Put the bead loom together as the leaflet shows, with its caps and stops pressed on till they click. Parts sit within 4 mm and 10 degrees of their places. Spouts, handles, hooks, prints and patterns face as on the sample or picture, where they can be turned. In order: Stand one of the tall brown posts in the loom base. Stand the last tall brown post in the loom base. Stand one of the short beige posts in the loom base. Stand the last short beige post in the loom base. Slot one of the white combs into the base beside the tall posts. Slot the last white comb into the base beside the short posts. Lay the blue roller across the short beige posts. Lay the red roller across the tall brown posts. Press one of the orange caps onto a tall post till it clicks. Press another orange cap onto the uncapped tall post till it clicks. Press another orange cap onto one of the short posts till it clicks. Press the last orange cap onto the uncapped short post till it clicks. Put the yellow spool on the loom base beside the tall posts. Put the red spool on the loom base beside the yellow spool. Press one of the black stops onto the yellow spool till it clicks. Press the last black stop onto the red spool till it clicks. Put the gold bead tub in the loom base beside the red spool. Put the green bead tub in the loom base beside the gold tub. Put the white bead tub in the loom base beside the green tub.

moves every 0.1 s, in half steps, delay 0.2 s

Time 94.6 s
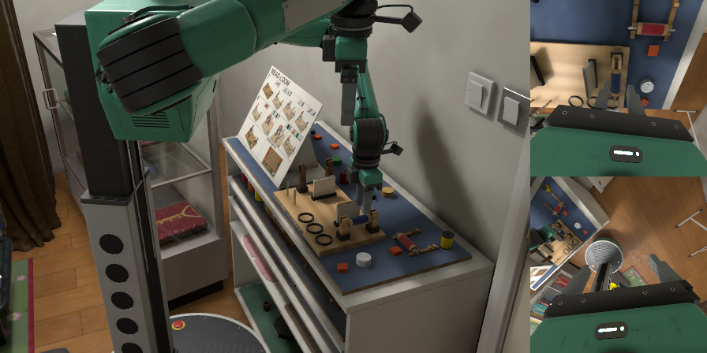C529 R532592467499600499486499401110e464550405 L559699556501600500519500402031e549606641

L522490496500536500500
L522494496500534500500
L520496498500534500500
L522496498500534500500e506490482
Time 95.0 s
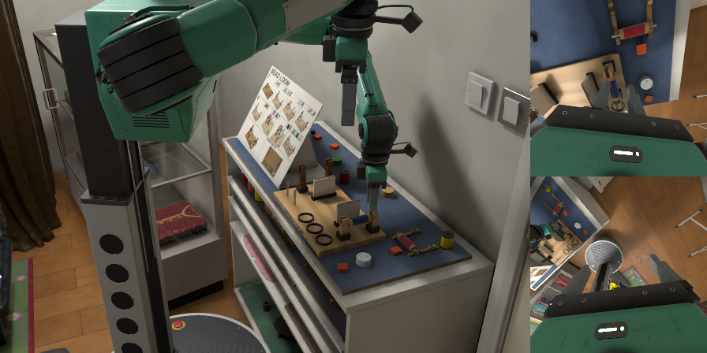C529 R532592467499600499486499401110e464550405 L564697555500600500491500400031e550603639

L522498496500534498500e506490480
L522498496500534498500
L524498496500536500500
L526496497500536500500
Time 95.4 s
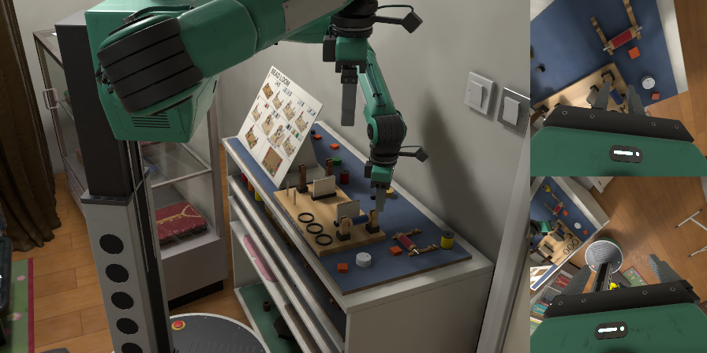C529 R532592467499600499486499401110e464550405 L569697554501600500466501406031e551601637

L527498495500534500500
L527500493500534500500
L527502495500534500500
L525506494500534500500
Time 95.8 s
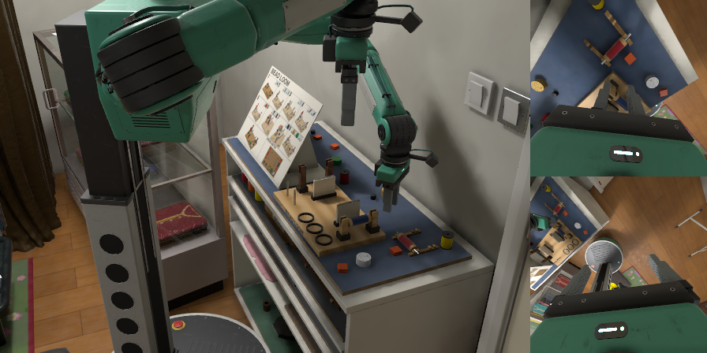C529 R532592467499600499486499401110e464550405 L576696552500600500442501419031e551601634

L525510494500536500500
L524514496500536500500e500510476
L522520498498534500500e500512476
L520530496498534500500
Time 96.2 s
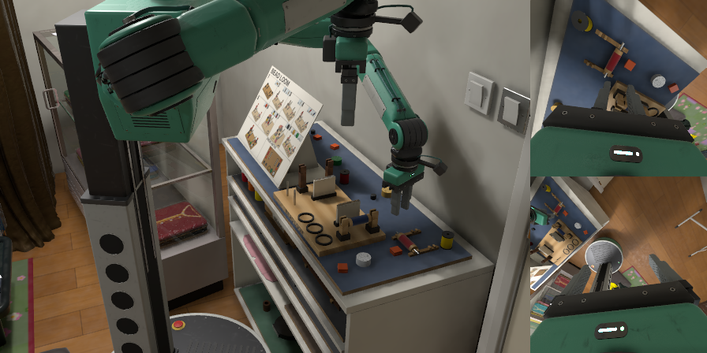C529 R532592467499600499486499401110e464550405 L581698551500600501424500435031e551603630

L520540498500532498500
L518544500500528498500
L510544501500518500500
L504538502500510500500
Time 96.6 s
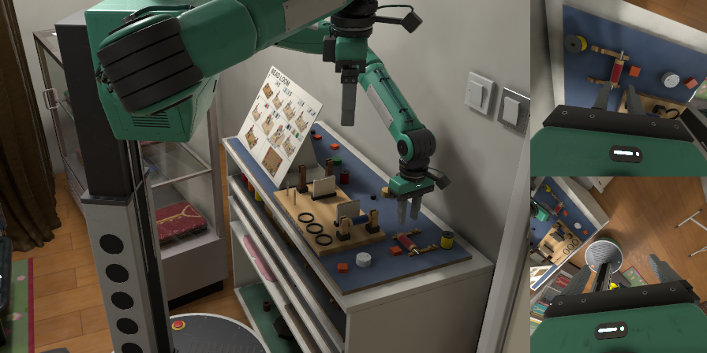C529 R532592467499600499486499401110e464550405 L586705549500600500410500457031e551607625

L500532502
L498520502
L498508502
hold
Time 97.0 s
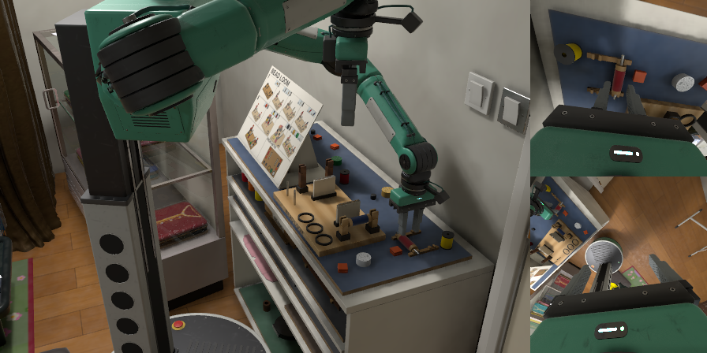C529 R532592467499600499486499401110e464550405 L588715549499600500406499466031e549614622

L498498502
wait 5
L498508502
L500520504
L498530502498498498500e496518483
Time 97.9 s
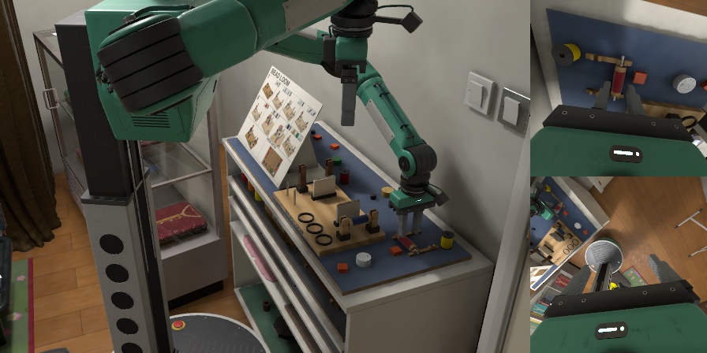C529 R532592467499600499486499401110e464550405 L588715549500600500406500466031e549614621

L498536502
L498530502
L500520502
L498510502
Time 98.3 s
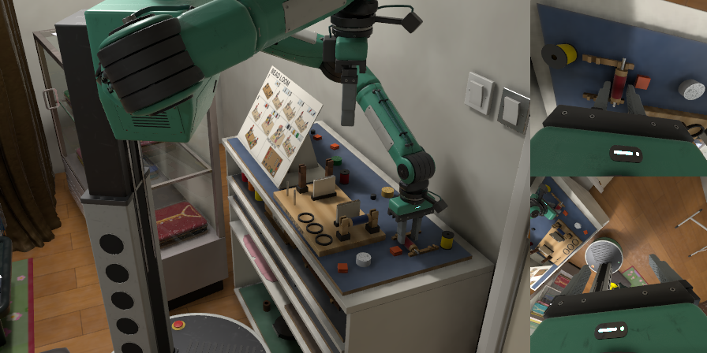C529 R532592467499600499486499401110e464550405 L588722549500600500406500465031e548618619

hold
hold
L500498502500500500481
hold
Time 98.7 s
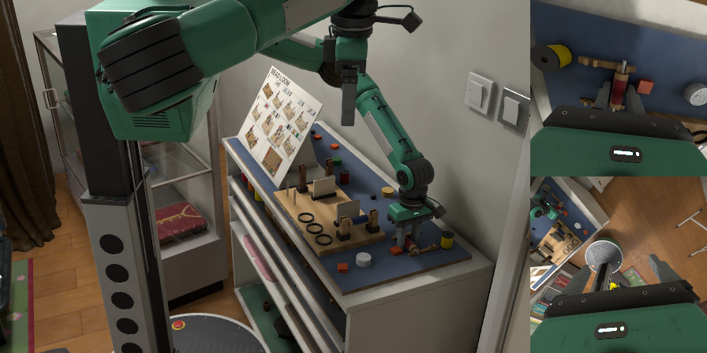C529 R532592467499600499486499401110e464550405 L588725549500600499406500465031e547620618

L498498502
hold
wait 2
L498480502
L498462504
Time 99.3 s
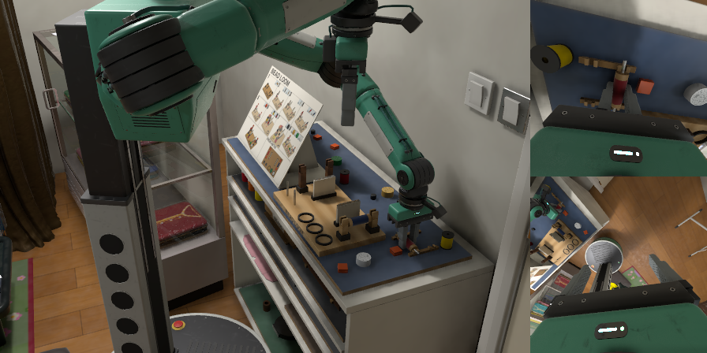C529 R532592467499600499486499401110e464550405 L588725549500600500406500465021e547620618

L495454514502492500500
L490454523504482502500
L486454535506474503500e509468529
L480458544508470503500e509464531
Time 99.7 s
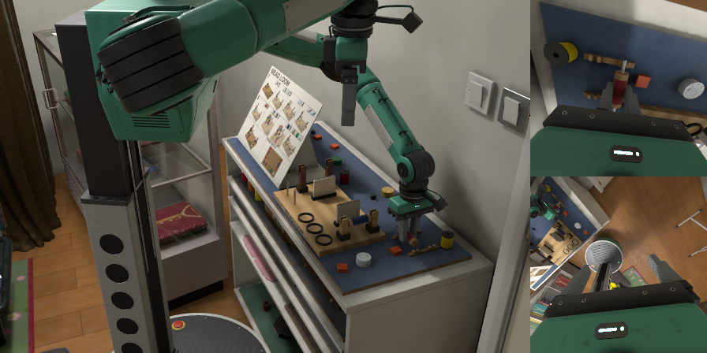C529 R532592467499600500486499401110e464550405 L588719550500600500407500463021e549616621

L475462552510468503500
L470464555510466503500
L464466561510466501500
L457466566512468501500
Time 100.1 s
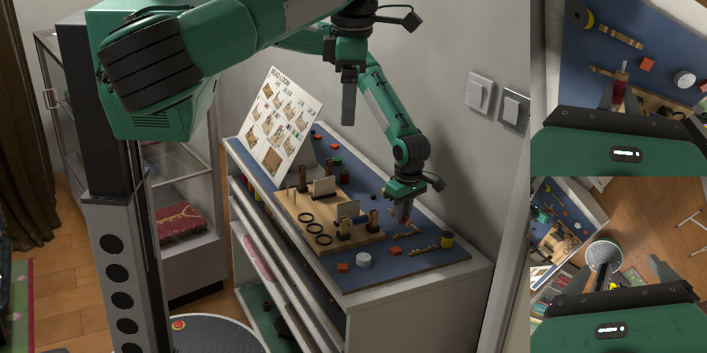C529 R532592467499600499486499401110e464550405 L584710559498600506418502443021e550608630

L450466573514468501500e495468554
L446466575512468499500e492466556
L442468577512468499500
L438470578514468499500
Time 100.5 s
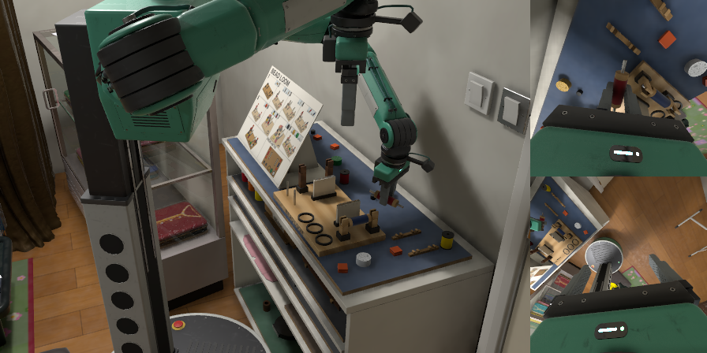C529 R532592467499600500486499401110e464550405 L575702573496599514435508425021e549601642

L438472576514468499500
L438474574514468497500
L441474570512468497500e479478552
L441476565512468497500e479478548
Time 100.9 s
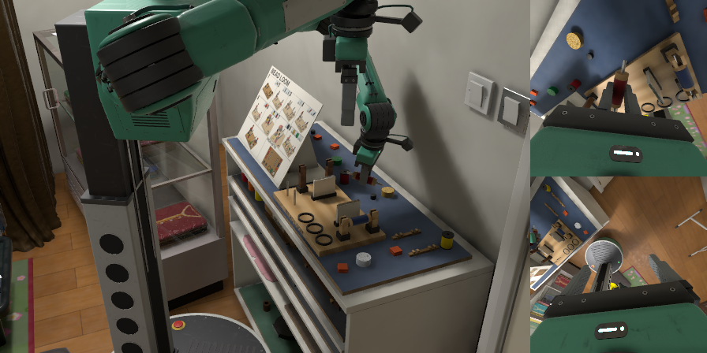C529 R532592467499600499486499401110e464550405 L562696590493597522455517412021e546595657

L444478559513468495500e480488538
L446480555513468495500e478490540
L451486549513468495500e481496532
L455490546513468493500e483496526
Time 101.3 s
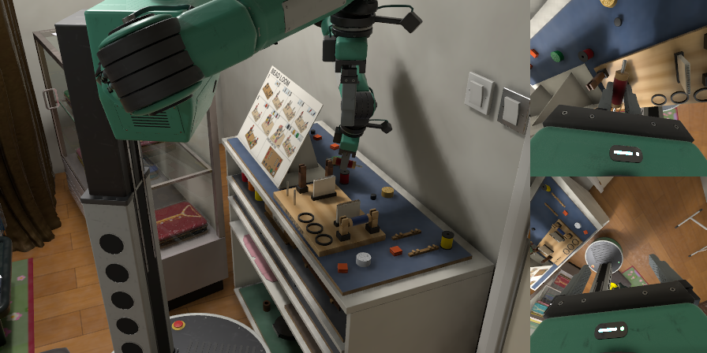C529 R532592467499600499486499401110e464550405 L550691605490595529479527406021e541591668

L458492540513470491500
L462494534511470491500
L465500531511470491500
L469504529511470491500
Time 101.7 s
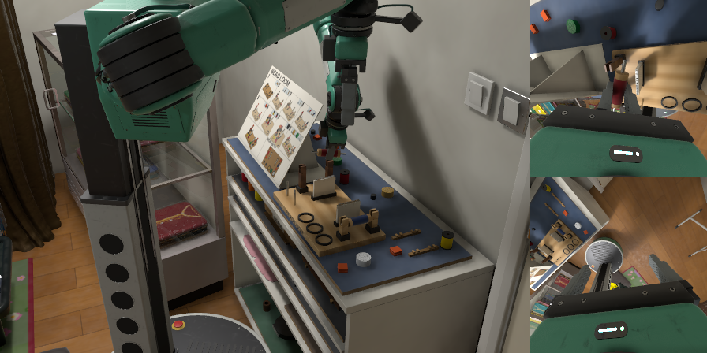C529 R532592467499600499486499401110e464550405 L540688615488593535504536407021e536590675

L476510522509476491500
L482514514507484493500
L489520509504490496500
L496524504
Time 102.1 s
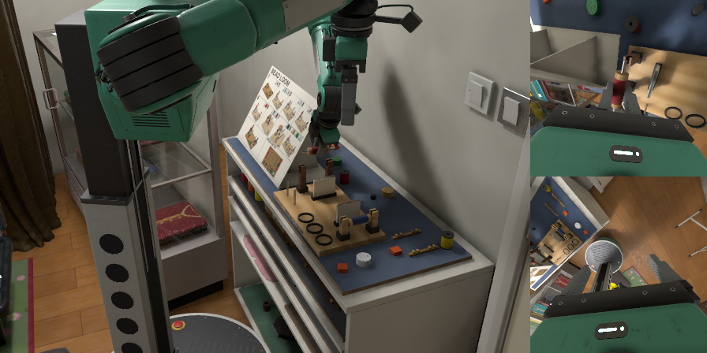C529 R532592467499600499486499401110e464550405 L533689621486591539526542413021e533592679

L498524500
L498522500
L498514500
hold
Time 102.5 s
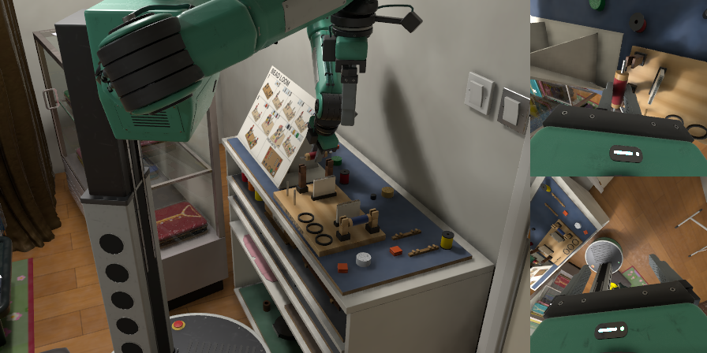C529 R532592467499600499486499401110e464550405 L532694622486590541531543415021e534595678

hold
hold
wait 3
L498502502
L500504502500502498500e505498494
